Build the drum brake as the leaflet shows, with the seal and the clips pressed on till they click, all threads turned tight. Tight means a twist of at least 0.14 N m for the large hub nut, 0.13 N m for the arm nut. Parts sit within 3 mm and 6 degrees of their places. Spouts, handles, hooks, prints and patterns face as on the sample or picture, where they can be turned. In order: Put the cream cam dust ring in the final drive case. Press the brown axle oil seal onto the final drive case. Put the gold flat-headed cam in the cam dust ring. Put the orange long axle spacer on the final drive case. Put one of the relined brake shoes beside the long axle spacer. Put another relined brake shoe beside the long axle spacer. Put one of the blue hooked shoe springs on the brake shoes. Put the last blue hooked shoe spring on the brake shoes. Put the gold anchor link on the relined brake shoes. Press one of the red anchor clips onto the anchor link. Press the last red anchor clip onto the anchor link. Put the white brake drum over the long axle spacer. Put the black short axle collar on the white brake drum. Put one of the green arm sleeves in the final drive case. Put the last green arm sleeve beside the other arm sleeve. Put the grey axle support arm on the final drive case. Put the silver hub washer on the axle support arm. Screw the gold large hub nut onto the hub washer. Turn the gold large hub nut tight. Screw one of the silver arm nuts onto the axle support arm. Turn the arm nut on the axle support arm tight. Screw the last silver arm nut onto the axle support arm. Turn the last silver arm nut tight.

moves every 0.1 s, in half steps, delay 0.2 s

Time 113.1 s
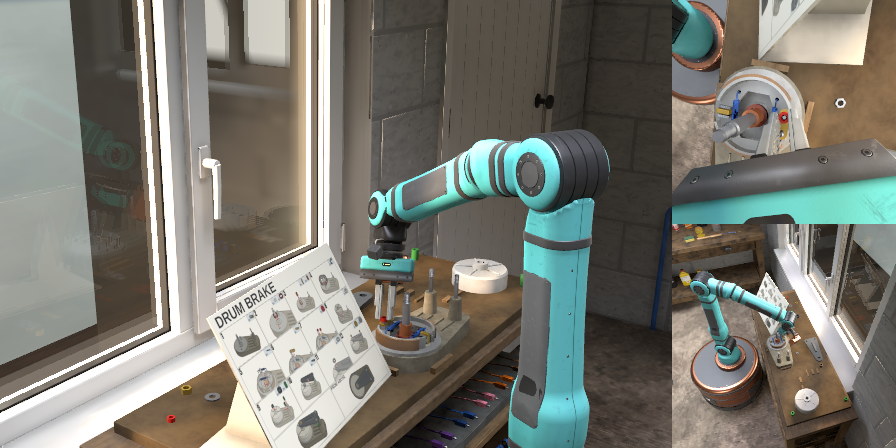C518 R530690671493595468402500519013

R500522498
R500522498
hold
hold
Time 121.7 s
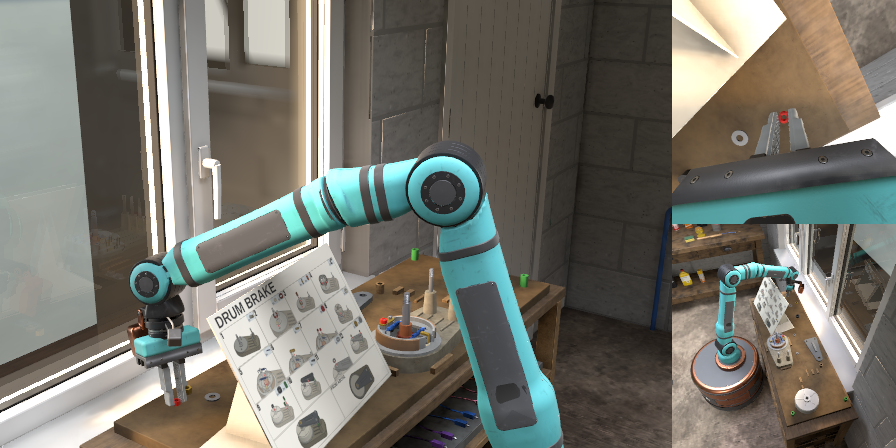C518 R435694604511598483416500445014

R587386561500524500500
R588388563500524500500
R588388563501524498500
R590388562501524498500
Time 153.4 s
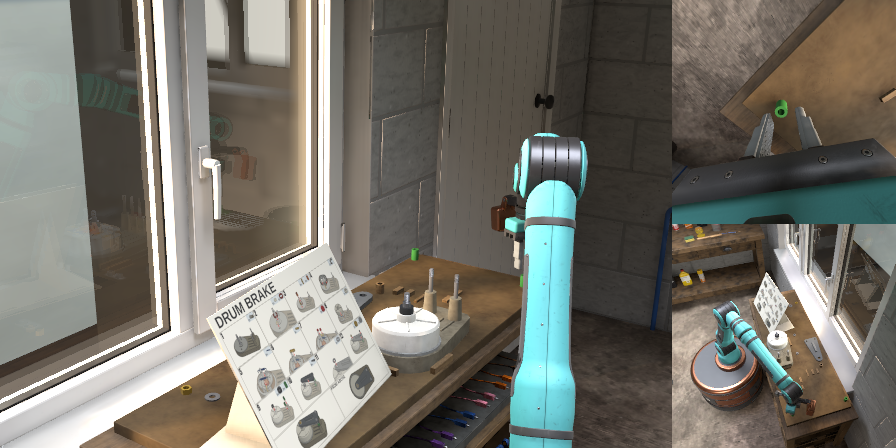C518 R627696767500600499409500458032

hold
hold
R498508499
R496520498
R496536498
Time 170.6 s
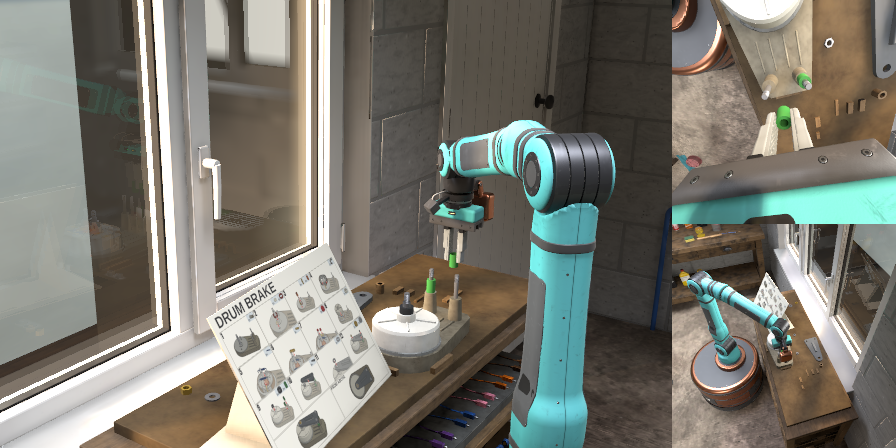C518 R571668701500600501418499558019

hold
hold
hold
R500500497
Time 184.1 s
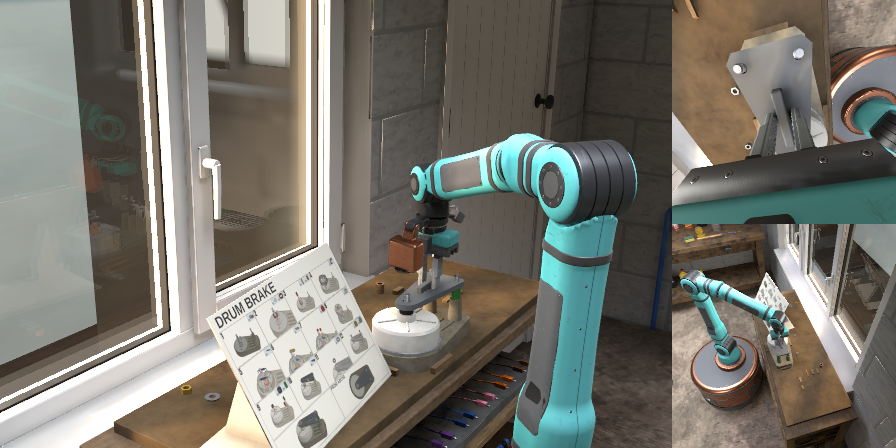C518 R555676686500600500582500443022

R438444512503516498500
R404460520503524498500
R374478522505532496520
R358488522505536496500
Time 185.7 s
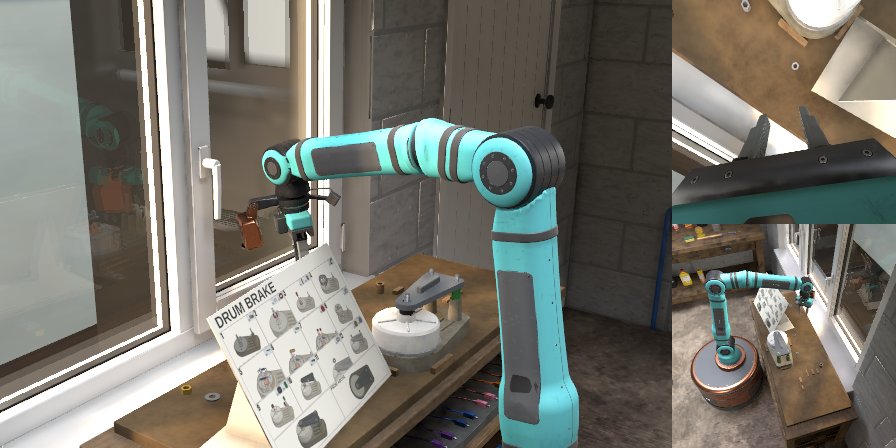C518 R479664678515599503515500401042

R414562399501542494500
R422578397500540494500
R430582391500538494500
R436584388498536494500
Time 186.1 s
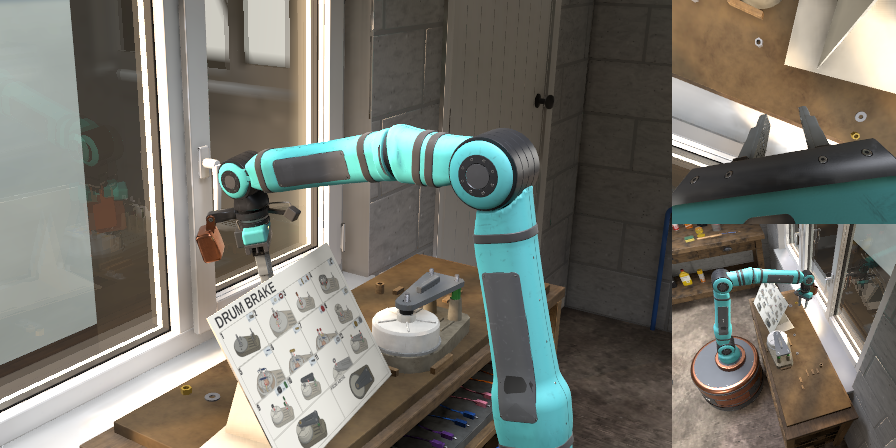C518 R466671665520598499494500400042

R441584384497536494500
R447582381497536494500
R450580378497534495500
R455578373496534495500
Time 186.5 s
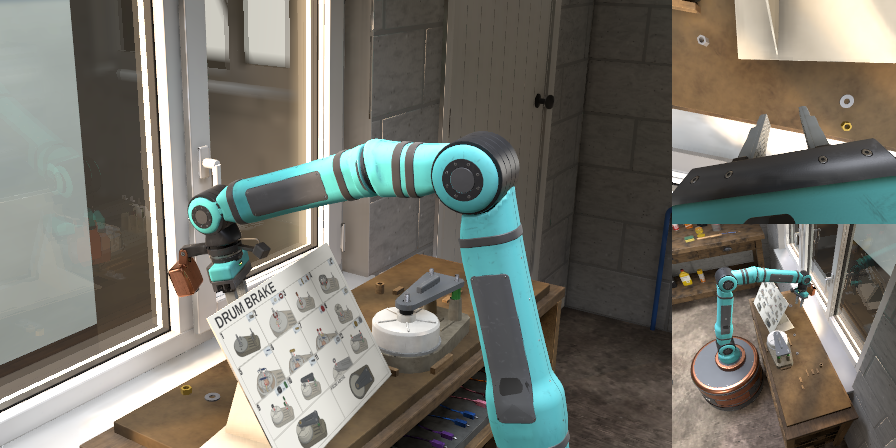C518 R455684647523597495475501403042

R463570380497530497500
R471560394497526497500
R480544422497520499500
R489526452
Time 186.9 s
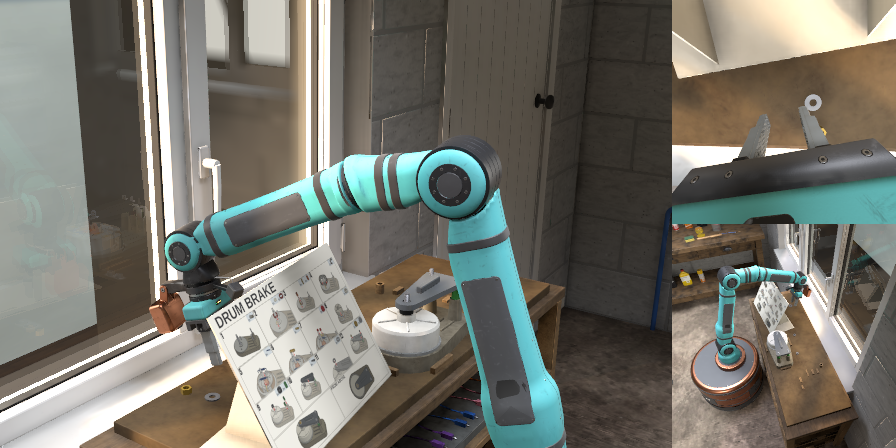C518 R448697628524596490458501409042

hold
hold
hold
hold
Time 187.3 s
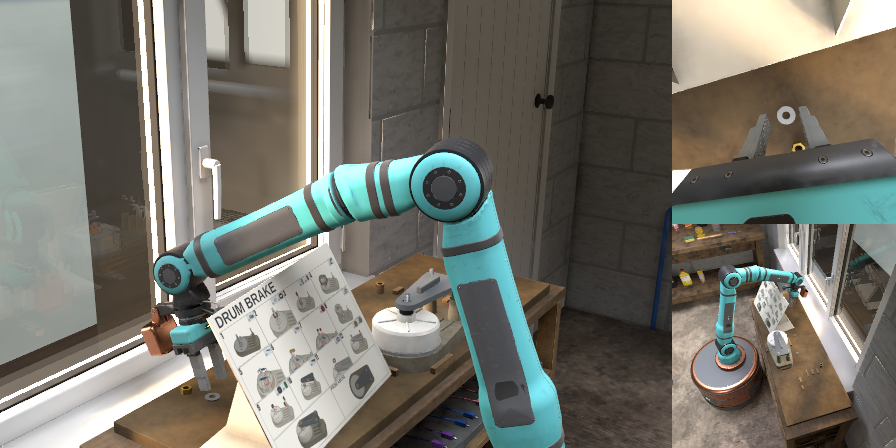C518 R446701620524596487452500412042

hold
hold
R504496503
hold
R502496504
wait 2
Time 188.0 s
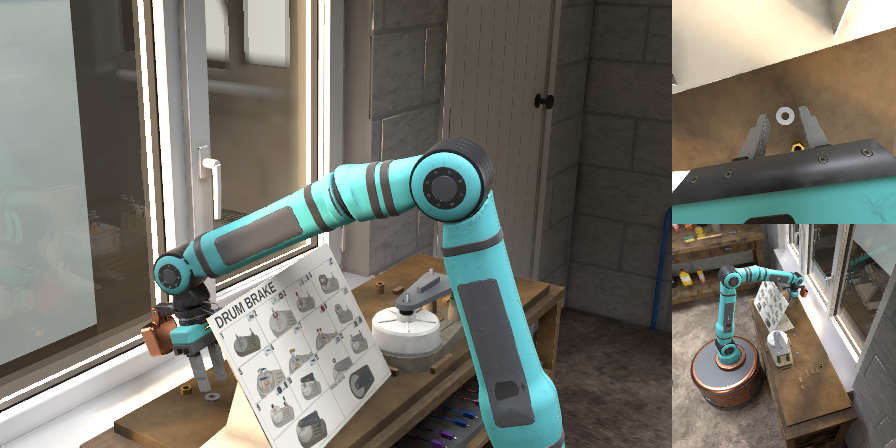C518 R446701620524596487452500413042

hold
R503504501
R504514500
R504526500
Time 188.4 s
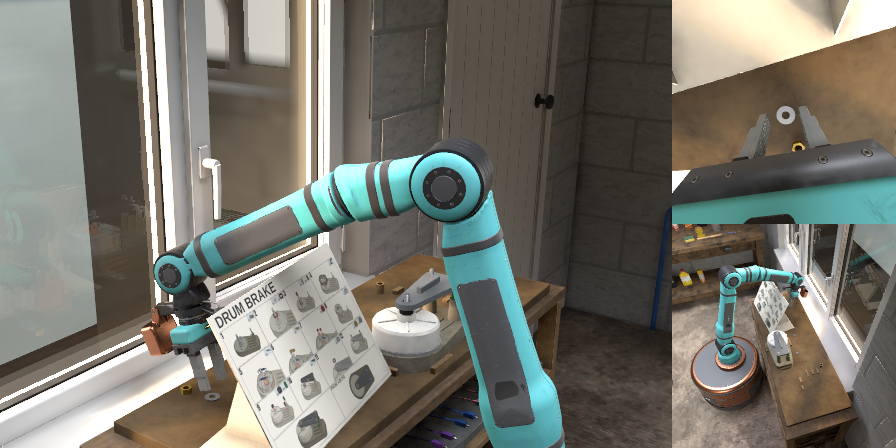C518 R446701620524596487452500413042

R504534500
R502530499
R502522499
R502512499
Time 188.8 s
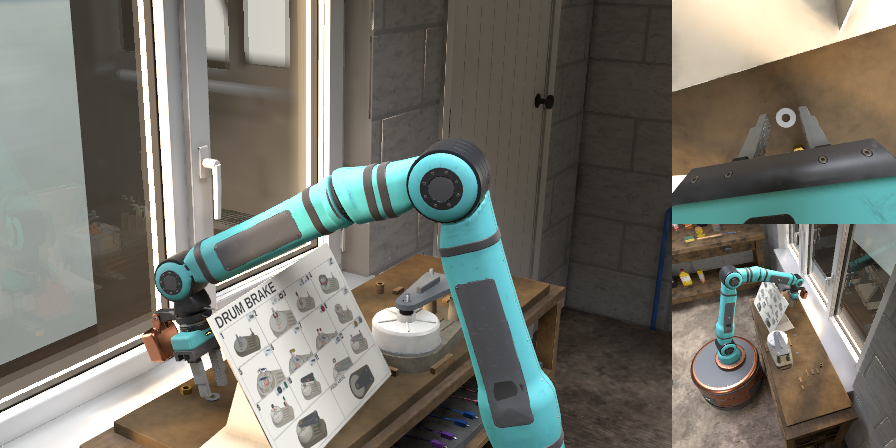C518 R446707620524596487452500413042

hold
hold
hold
R503498501500500500460
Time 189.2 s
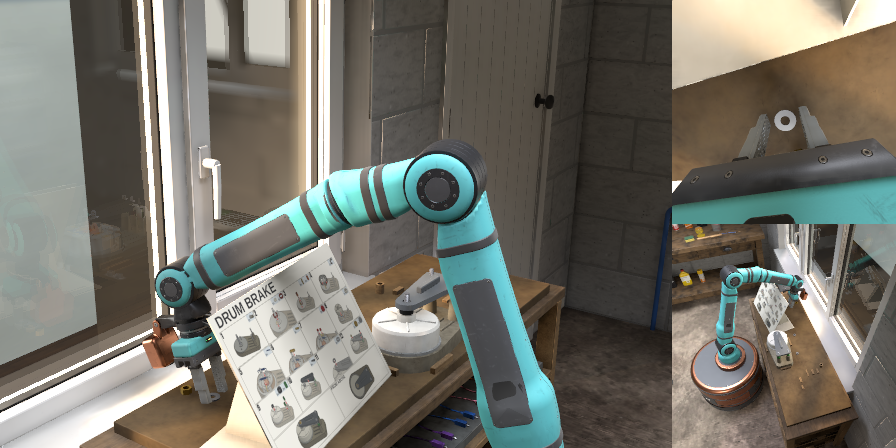C518 R446708620524596487452500413042

R503498501500500500460
R503498501500500500471
hold
hold
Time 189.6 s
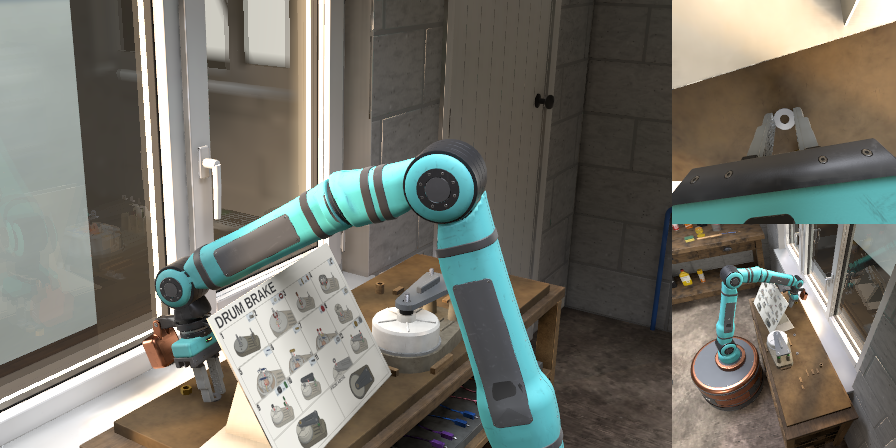C518 R446708620524596487452500413027

hold
R503480501
R506460503500498500500
R518426508500494500500
R533398514500488500500
R548376523500484500500
R558366527500480500500
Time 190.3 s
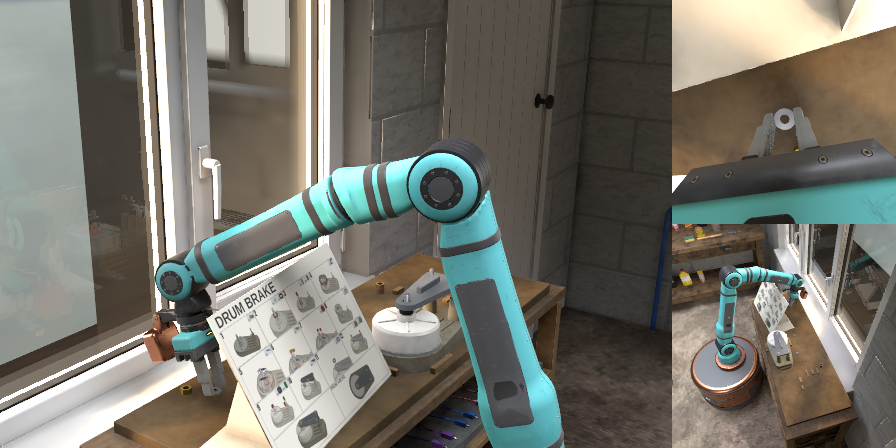C518 R447702621524596487453500412027

R565362531500478500500
R568362531499476498500
R571362532499474498500
R572362534500474500500
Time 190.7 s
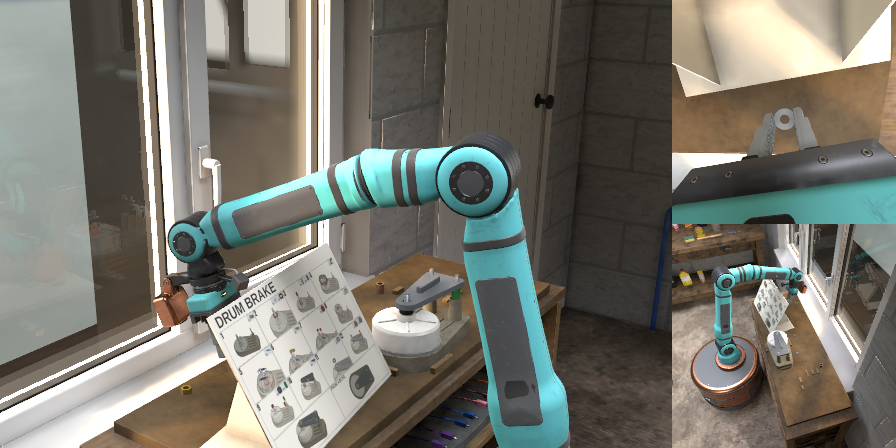C518 R457678626525596490464500407027

R574366535500474500500
R574364535500474500500
R575366535501474498500
R577368537502472498500
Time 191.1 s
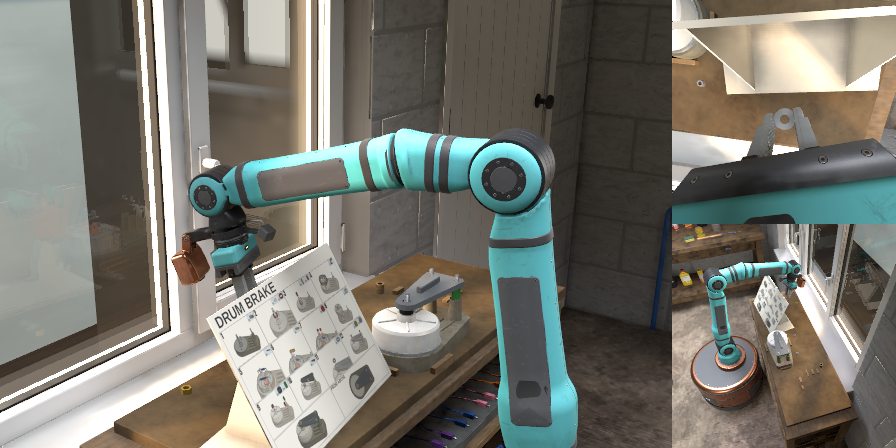C518 R467660630526596493476500403027

R586384540502470498500
R597404546500466500500
R613438552500460500500
R626468559500454500500
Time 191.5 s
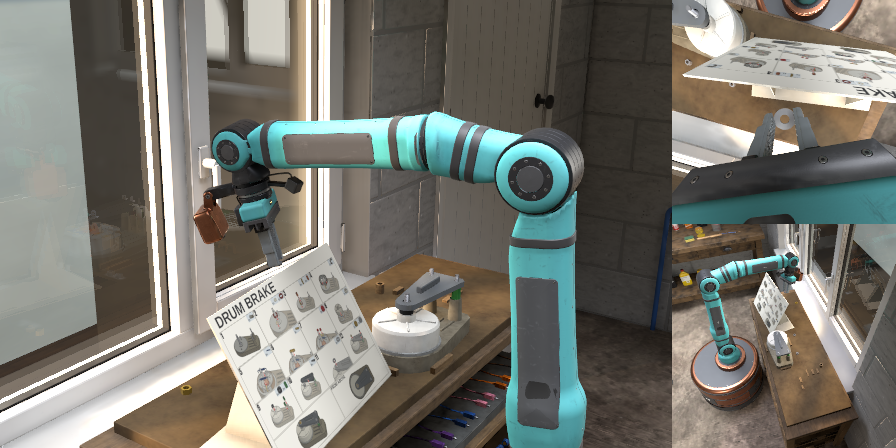C518 R481638638527596498494500400027

R633502562500450498500
R633524565502450498500
R630544564502452498500
R627556563502452500500
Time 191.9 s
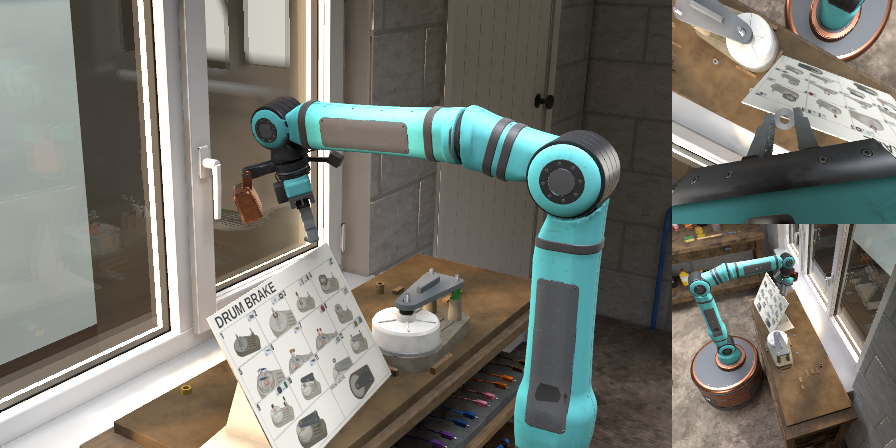C518 R498635646527596504517499401027

R626564562502452501500
R623570560502454501500
R619580557503456499500
R610592553501458498500
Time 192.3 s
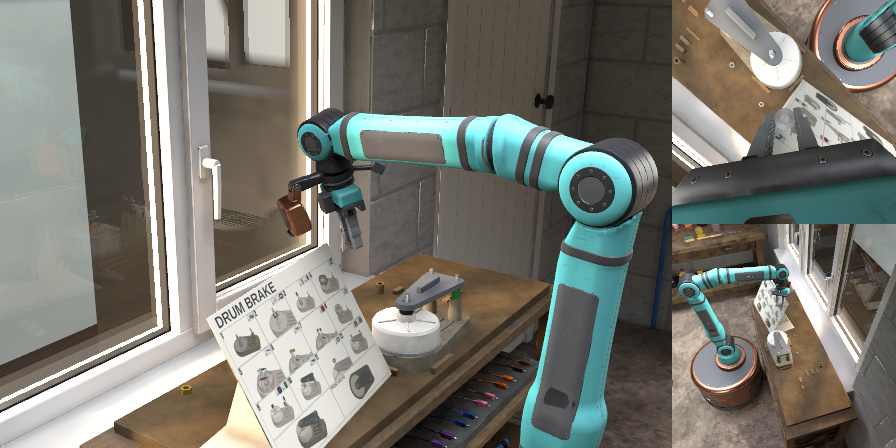C518 R521645657524596512545500410027

R601600549501462498500
R590602542500466500500
R567590531502476501500
R544572519502484501500
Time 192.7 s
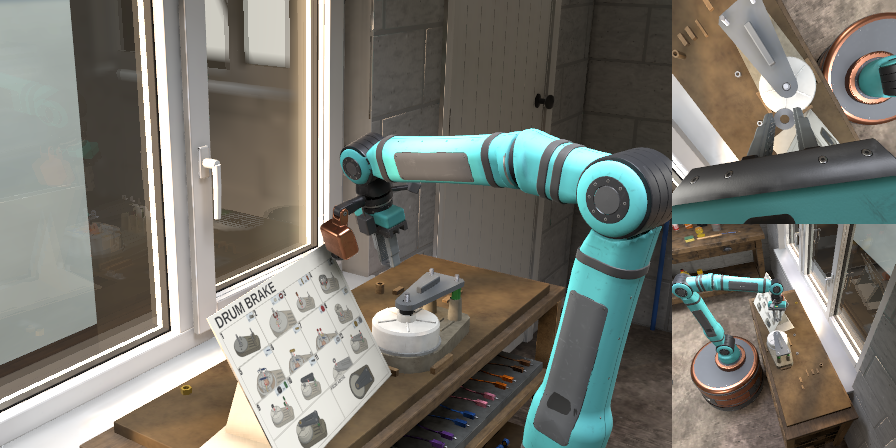C518 R536658665522596516561500421027

R522544509
R509522503
hold
hold
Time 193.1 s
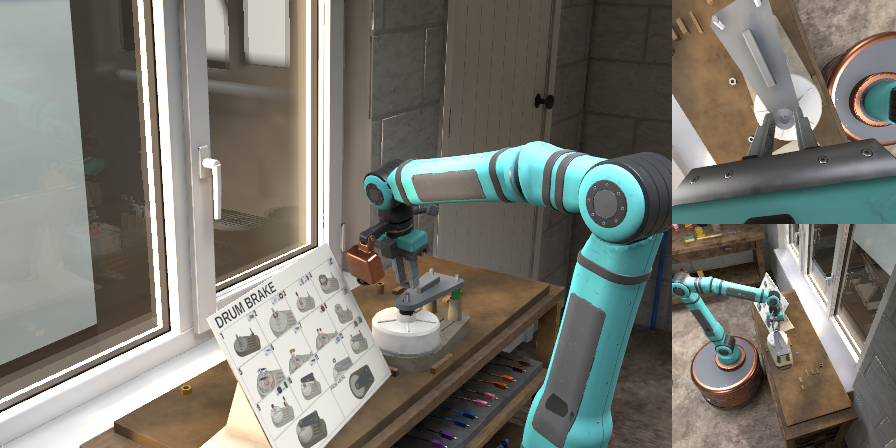C518 R543669668520596519568500427027

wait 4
R500500497
hold
hold
hold
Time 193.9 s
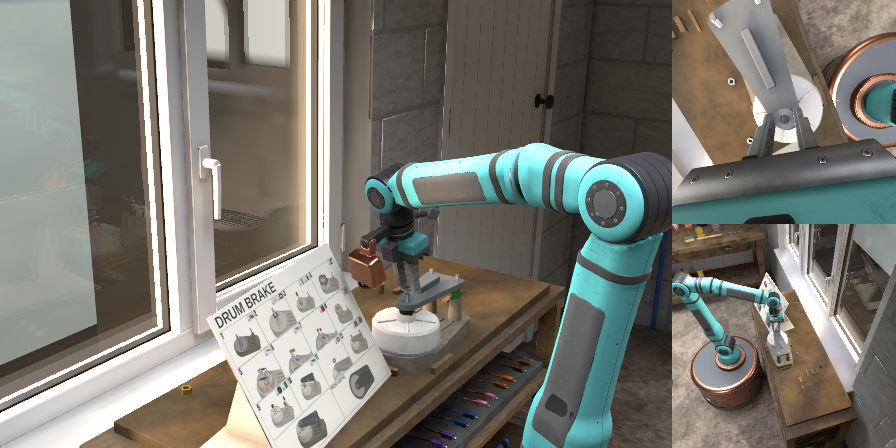C518 R543670668520596519568501427027

R500500497
R500504497
R500510497
R500516497
R500522497
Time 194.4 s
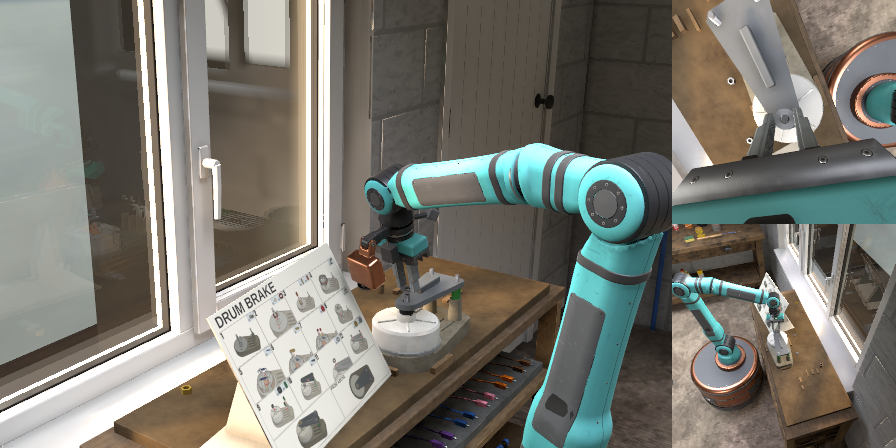C518 R542671668520596519568501427027

R500526497
R501524499
R501518499
R501510499
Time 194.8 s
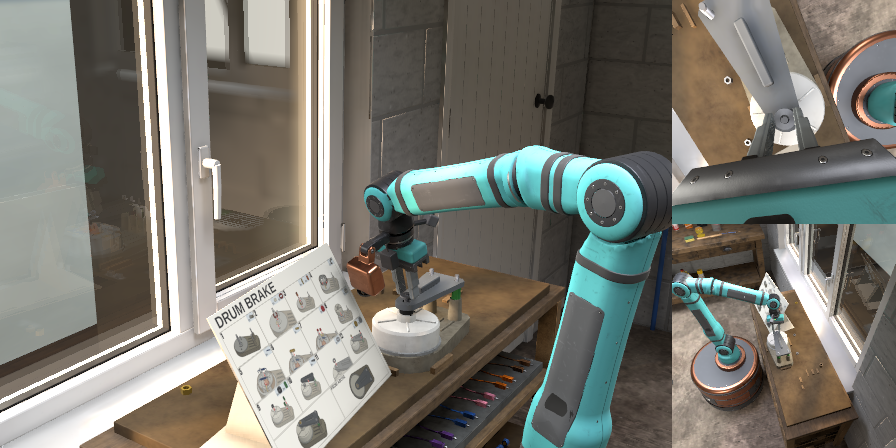C518 R542675668520596519568501427027

hold
hold
hold
R501498499500500500511
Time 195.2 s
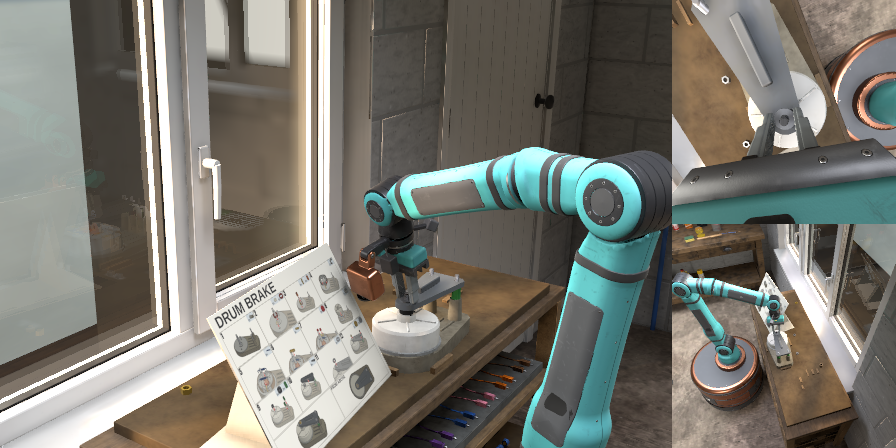C518 R542676668520596519568501427027

hold
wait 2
R501496499
R501482499
R497462497
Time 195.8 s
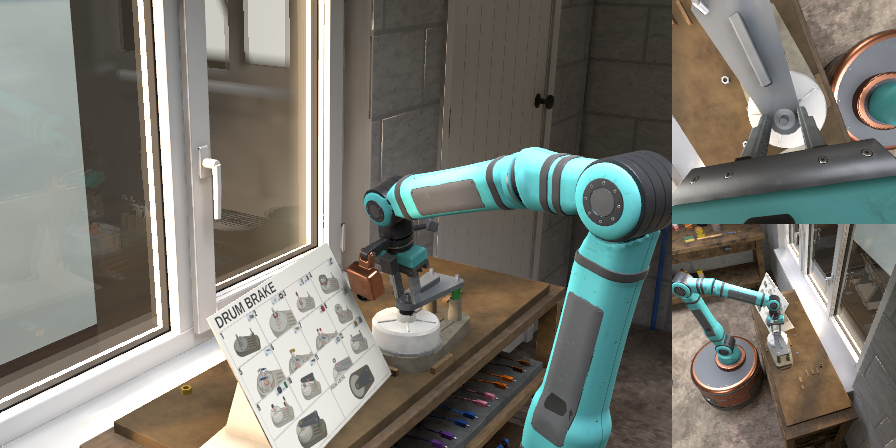C518 R542676668520596519568500427038

R480436492499498501500
R460414484497496503500
R432402473496492504500
R410400466496490504493
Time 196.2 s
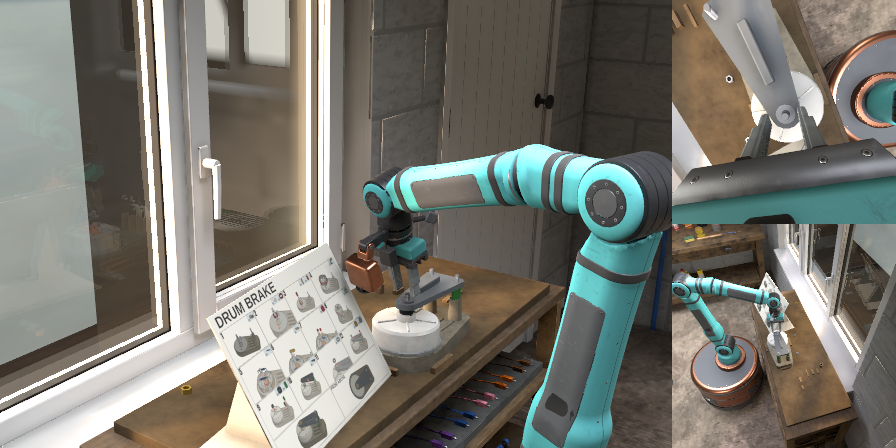C518 R540668667519596518569500427038

R397400459496490504500
R390400456494490506500
R388400455494490506500
R387402455493488507500
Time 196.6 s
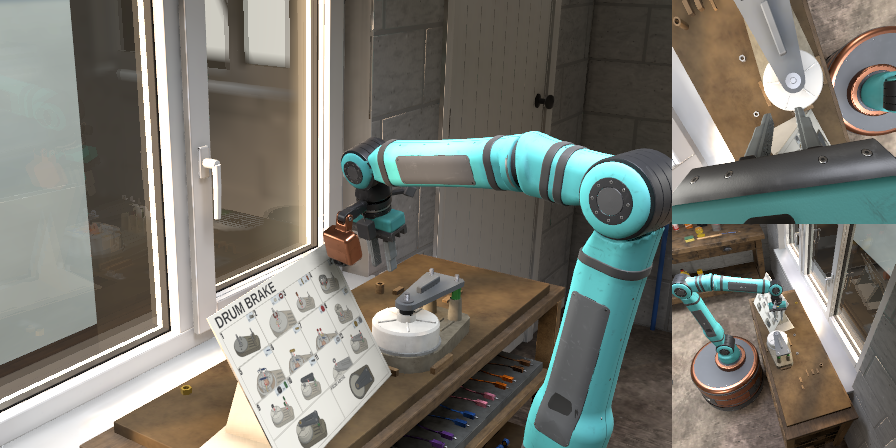C518 R525653661516597517572500431031

R382416453493488507500
R376434452492488507500
R367460448492486506500
R360480446492486506500
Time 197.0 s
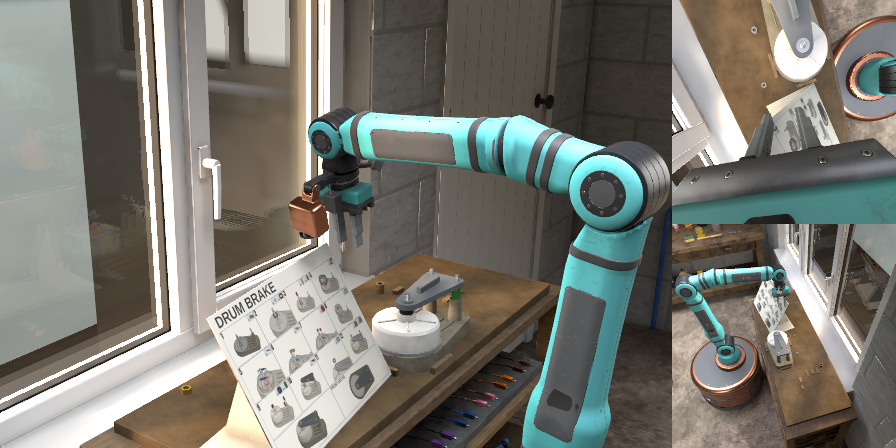C518 R506639654512598515577500436031

R360502445491486507500
R365522447490486507500
R377552451492488506500
R388580456493488505500
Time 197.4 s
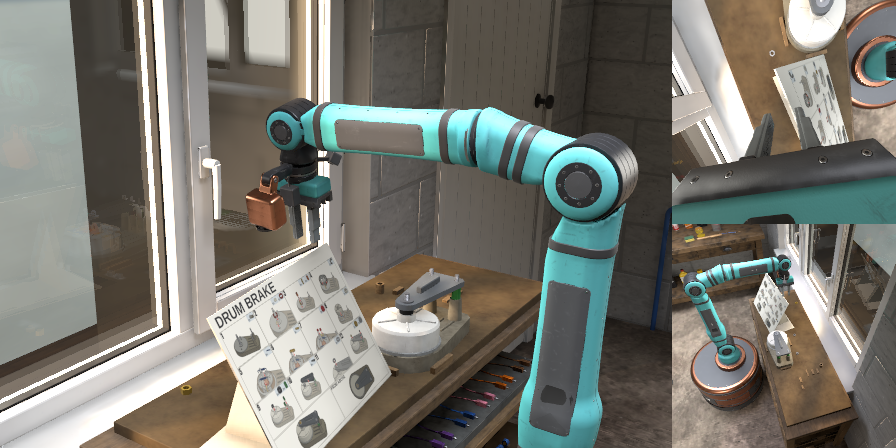C518 R482638645508599511582500443031

R400604459493490504500
R405616462493490504500
R409620465494490506500
R410622464494490506500
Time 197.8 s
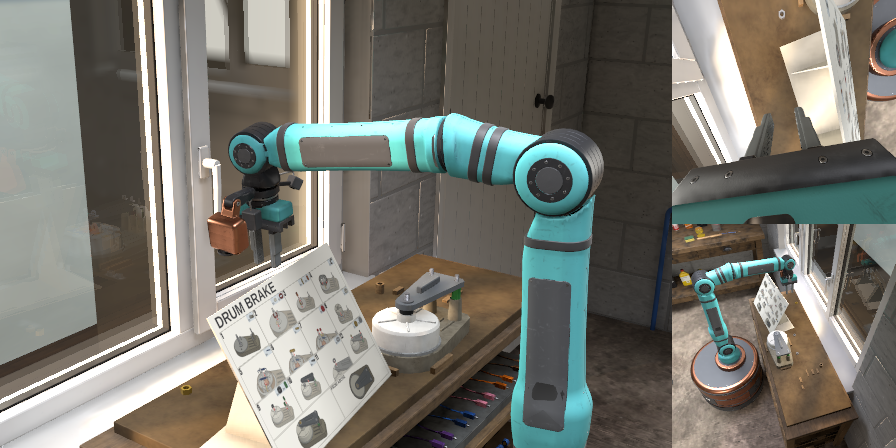C518 R467651639506600508585500447031

R411622465494492506500
R412622464493492504500
R411622465493492504500
R412620465493490504500
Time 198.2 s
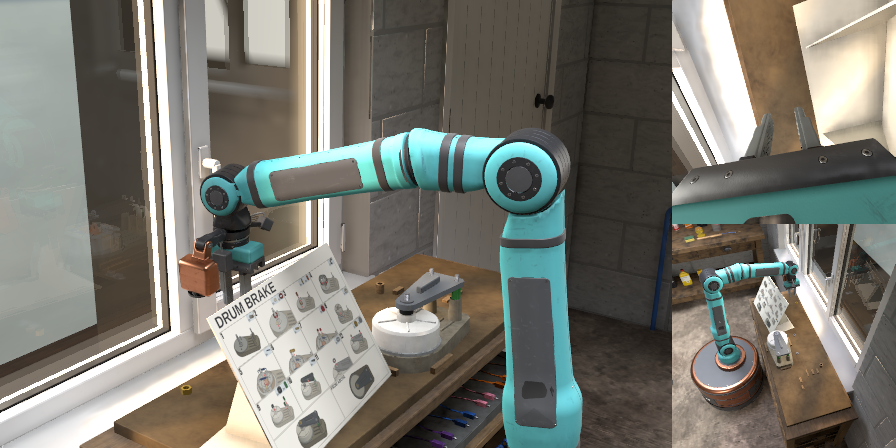C518 R453671634503600505587500451031

R413620465494490506500
R416616465494490506500
R429598471
R445576478496494502500
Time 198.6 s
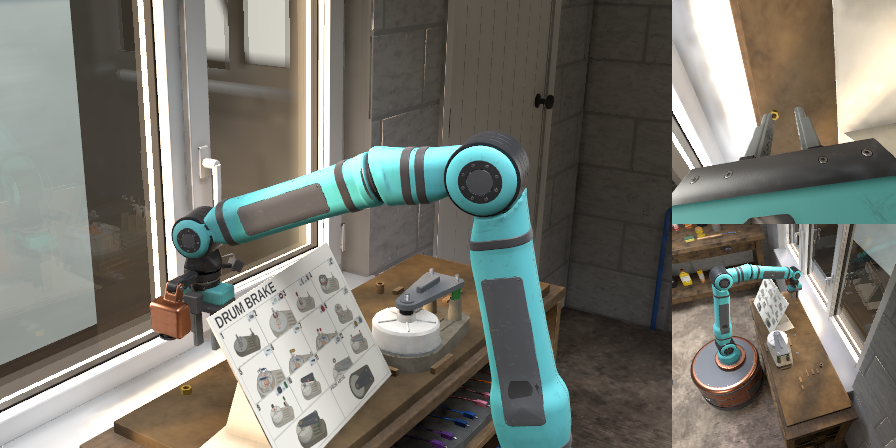C518 R438690629501600502590500456031

R466544485
hold
R496506497
hold
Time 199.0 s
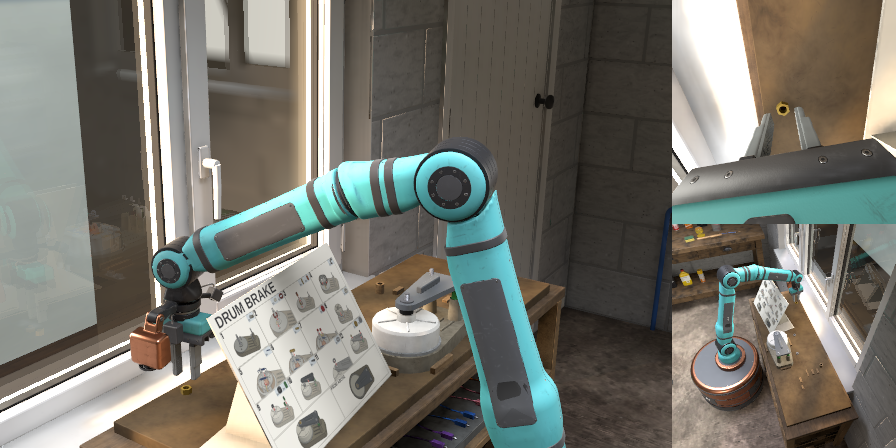C518 R431700626501600501591500458031

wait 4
R503496501
R503496503
hold
hold
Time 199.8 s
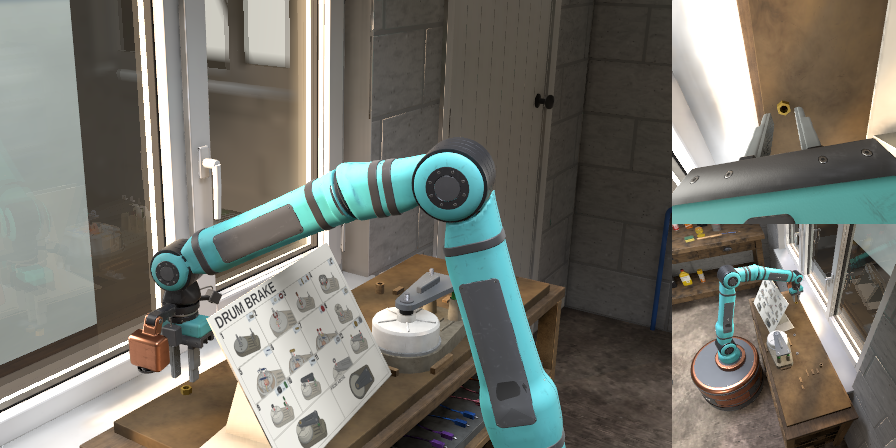C518 R431701626500600500591500458031

hold
R503506501
R503516501
R503530501498502501500
R500538500
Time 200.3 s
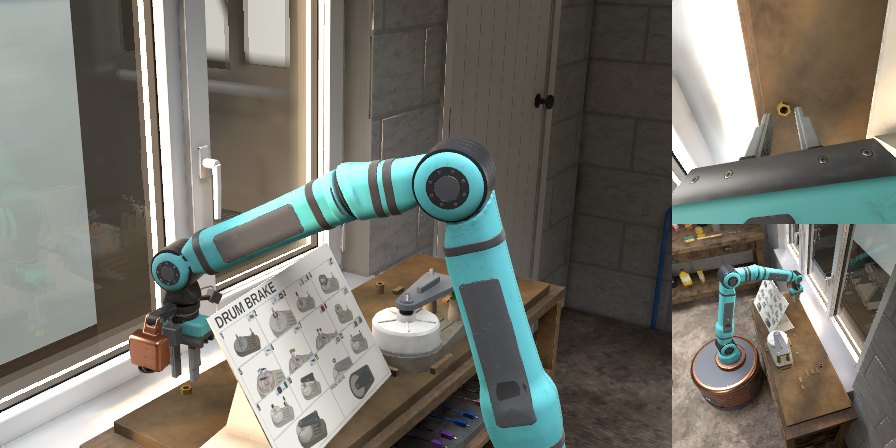C518 R431702626501600500591500458031

R500534500
R502524499
R503512501
hold
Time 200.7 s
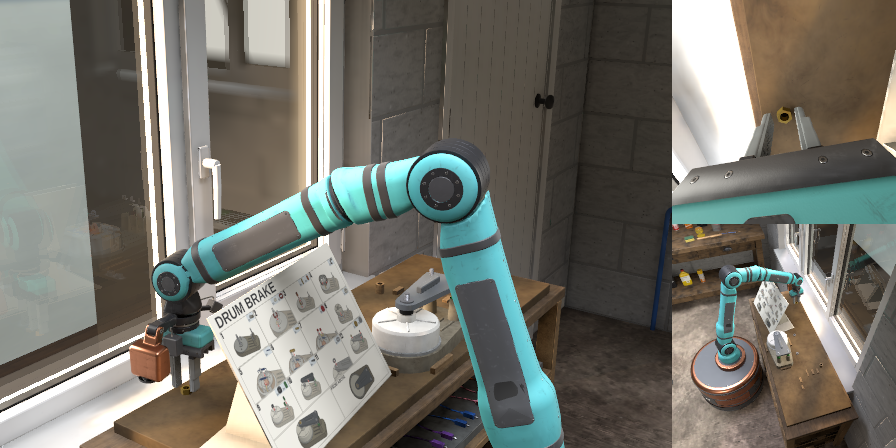C518 R431707626500600500590500457031

hold
R502500499500500500469
R502498499
hold
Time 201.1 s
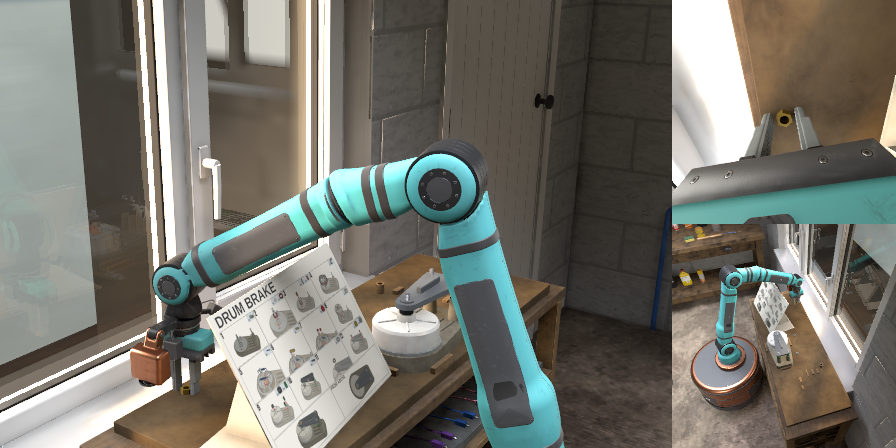C518 R431708626500600500590500457020

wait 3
R503480501
R508458503
R527428510501496502500
R548404517501492502500
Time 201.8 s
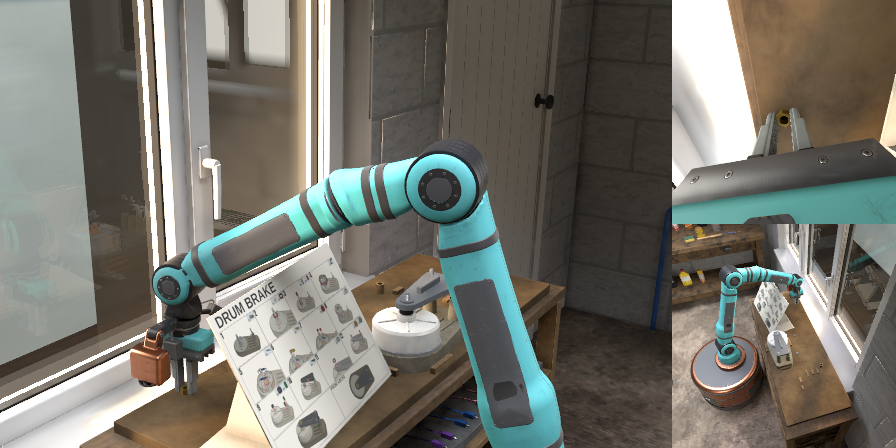C518 R431706626500600500590500457018

R569386525500488500500
R582380531500486500500
R590380533500486500500
R594380535500486500500
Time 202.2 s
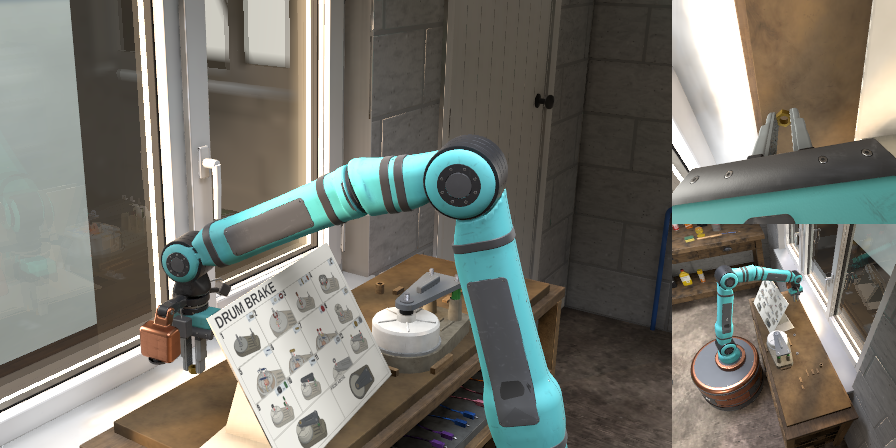C518 R438693629500600500592500461018

R597380533502486499500
R596380535501486497500
R596380535501484497500
R598382536499484498500
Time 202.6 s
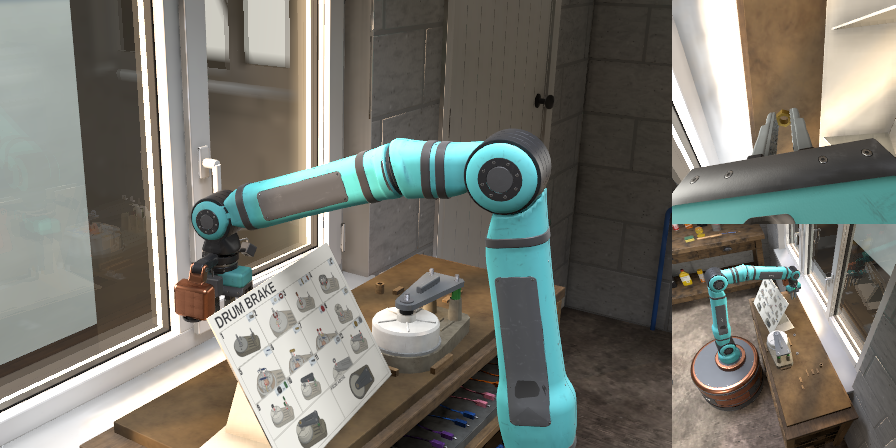C518 R455672635499600500595501470018

R596382534500484500500
R596380534500486500500
R597380534500486500500
R598386535502484498500
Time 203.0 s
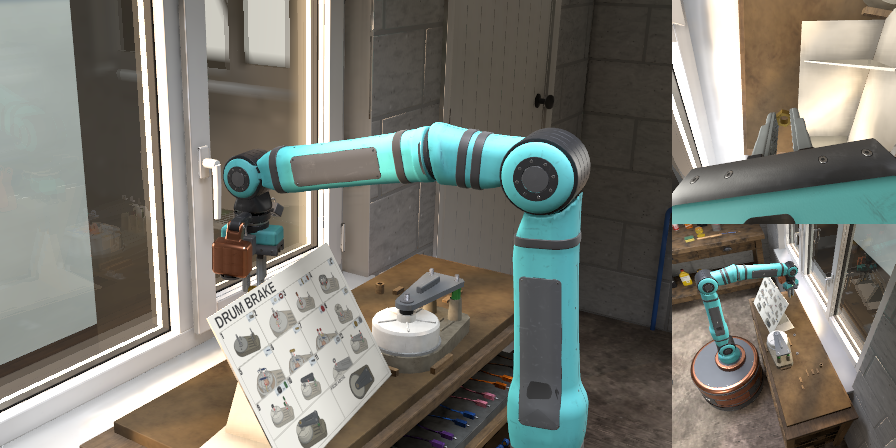C518 R468655640499600500597500477018

R608406539502482498500
R618430544502480498500
R629464547500480498500
R635492550500480500500
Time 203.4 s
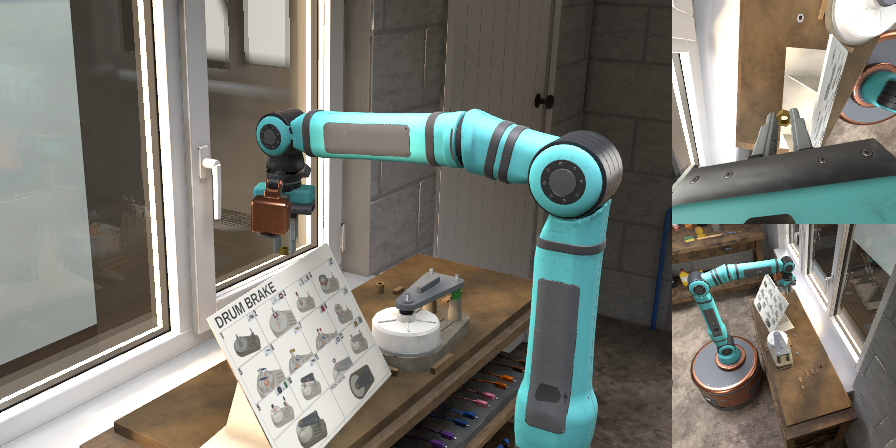C518 R484639646500600500599500486018

R633528549500480498500
R630556547502480498500
R622578545502480498500
R621588542502480498500
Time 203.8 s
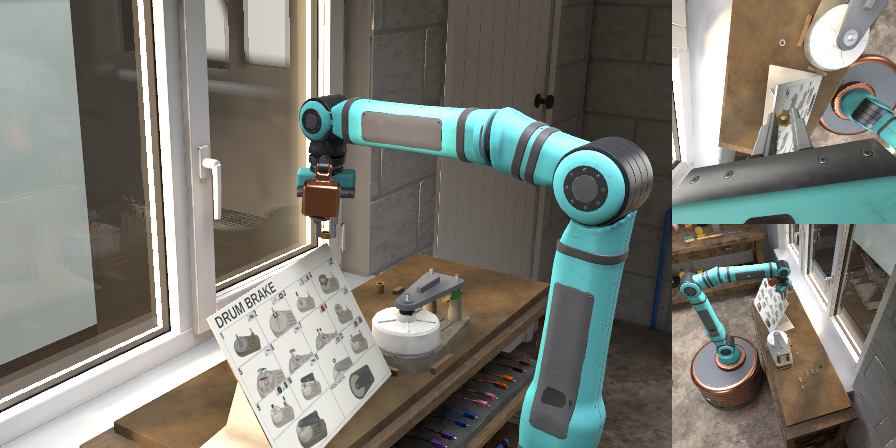C518 R507639654500600499600500499018

R619592542500480500500
R618594541500482498500
R615594542500482498500
R609594541502484498500
